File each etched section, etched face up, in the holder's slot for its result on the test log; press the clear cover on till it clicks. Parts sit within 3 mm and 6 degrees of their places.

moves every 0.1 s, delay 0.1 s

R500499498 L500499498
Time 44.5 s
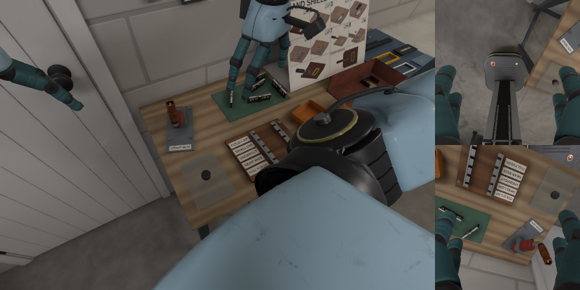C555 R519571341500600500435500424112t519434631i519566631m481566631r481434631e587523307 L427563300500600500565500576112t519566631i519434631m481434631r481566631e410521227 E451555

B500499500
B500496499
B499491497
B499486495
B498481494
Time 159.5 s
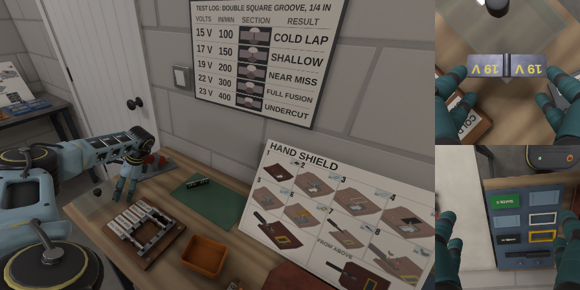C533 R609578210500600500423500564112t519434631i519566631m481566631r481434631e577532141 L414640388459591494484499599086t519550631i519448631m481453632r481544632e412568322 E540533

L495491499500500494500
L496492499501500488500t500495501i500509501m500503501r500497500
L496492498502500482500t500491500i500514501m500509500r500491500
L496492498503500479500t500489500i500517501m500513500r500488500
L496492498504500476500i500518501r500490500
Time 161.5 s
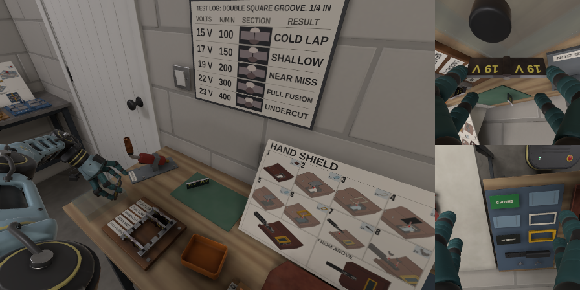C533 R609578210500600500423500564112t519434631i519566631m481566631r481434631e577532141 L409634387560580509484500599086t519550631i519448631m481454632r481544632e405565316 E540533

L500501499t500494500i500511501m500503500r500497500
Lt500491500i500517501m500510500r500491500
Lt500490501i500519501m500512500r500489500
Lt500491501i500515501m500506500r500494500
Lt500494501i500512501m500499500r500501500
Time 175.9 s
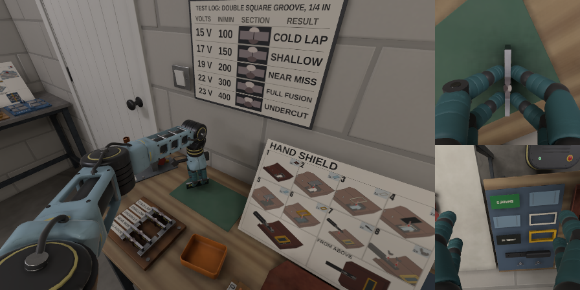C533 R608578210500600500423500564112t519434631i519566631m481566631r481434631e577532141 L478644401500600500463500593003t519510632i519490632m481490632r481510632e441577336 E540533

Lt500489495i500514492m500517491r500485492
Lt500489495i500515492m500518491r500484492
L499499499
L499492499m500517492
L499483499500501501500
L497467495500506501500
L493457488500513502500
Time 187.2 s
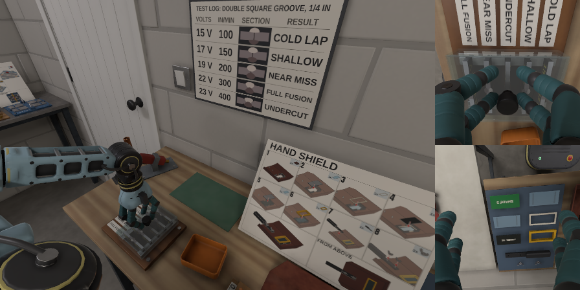C533 R609578210500600500423500564112t519434631i519566631m481566631r481434631e577532141 L441636352500600499557500582019t519517631i519482631m481482631r481518631e395552299 E540533

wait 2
L500504500m500512495r500487495
L500508500
L500512499
L500515499
L500515499
Lt500497500i500504499m500508498r500492498
L500509500t500493498i500510497m500511497r500488496e499505500
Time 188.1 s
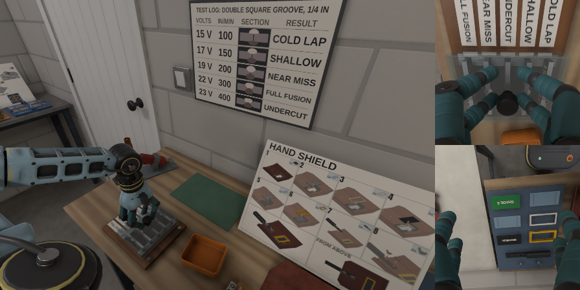C533 R609579211500600500423499564112t519434631i519566631m481566631r481434631e577532143 L441637354500600501557499582019t519518631i519483630m481482630r481519631e395552301 E540533

L500503500t500489496i500516494m500516494r500483494
L499498500
L500495500t500505502i500493503m500501501r500499501
L500494499500500500500i500488505r500499501
Lm500502501
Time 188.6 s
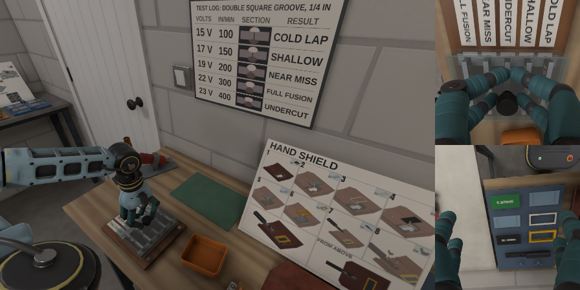C533 R609578210500600500423500564112t519434631i519566631m481566631r481434631e577532141 L441636352501600499557500582005t519512629i519491628m481480631r481519631e395552298 E540533

hold
Lm500504499r500497499
Lm500504499r500496499
Lm500505499r500495499
Lt500511500i500488500m500493499r500507499
L500500499m500491499r500509499
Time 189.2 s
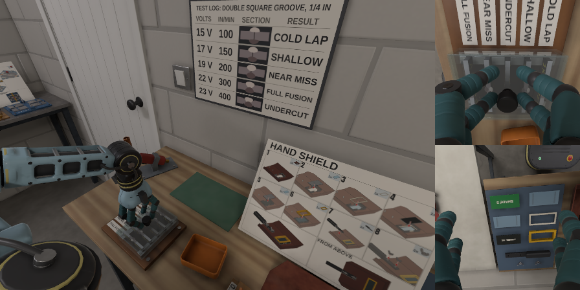C533 R609578210500600500423500564112t519434631i519566631m481566631r481434631e577532141 L441635352501600500557500582022t519520631i519481631m481480632r481520632e395552298 E540533

Lm500490499r500510499
Li500496500m500495500r500505500
L499495500m500498500
L499484500
L495470500
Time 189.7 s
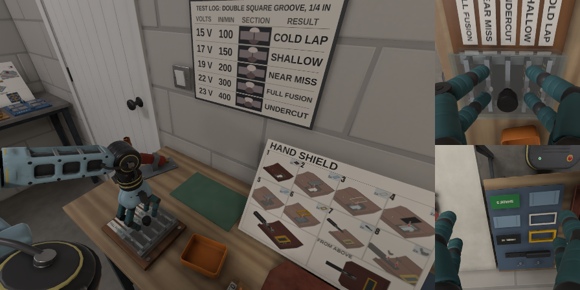C533 R609578210500600500423500564112t519434631i519566631m481566631r481434631e577532141 L441634352501600499557500582040t519528631i519472631m481471631r481529631e394552298 E540533

L488457500
L478454501
L468459501
L465469502e494496479
L467479502
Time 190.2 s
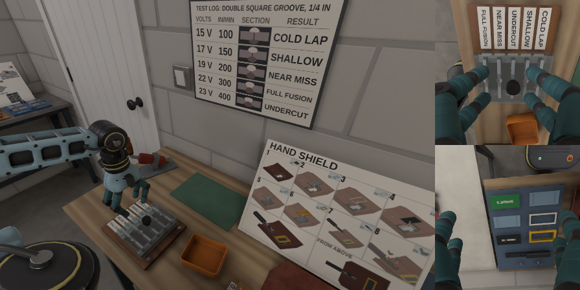C533 R609578210500600500423500564112t519434631i519566631m481566631r481434631e577532141 L433618353501600500557500582040t519528631i519472631m481471631r481529631e392549290 E540533

L476487501
L486493500
L494497500
hold
hold
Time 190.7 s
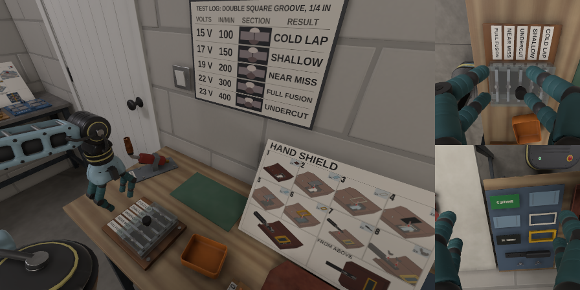C533 R609578210500600500423500564112t519434631i519566631m481566631r481434631e577532141 L427615353501600500557500582040t519528631i519472631m481471631r481529631e391549287 E540533

hold
hold
hold
hold
hold
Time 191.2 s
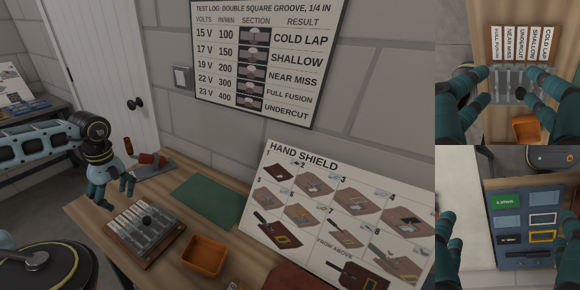C533 R609578210500600500423500564112t519434631i519566631m481566631r481434631e577532141 L427615353501600499557500582040t519528631i519472631m481471631r481529631e391549287 E540533

hold
hold
hold
hold
hold
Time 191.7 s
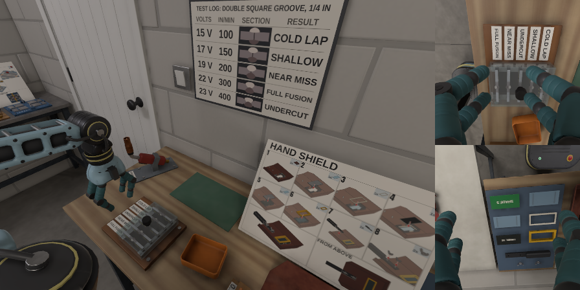C533 R609578210500600500423500564112t519434631i519566631m481566631r481434631e577532141 L427615353501600499557500582040t519528631i519472631m481471631r481529631e391549287 E540533

done
